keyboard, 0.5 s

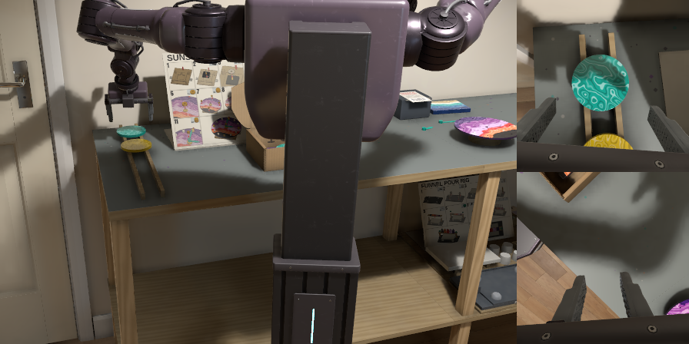R 378 444 1648, 1 99 10, 30 -10 95, 39. L -380 606 1759, -6 91 42, 99 0 15, 108. Base. Camera 695, 1 41 91, 100 -2 0

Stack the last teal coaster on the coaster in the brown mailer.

L> a8 f47 w36
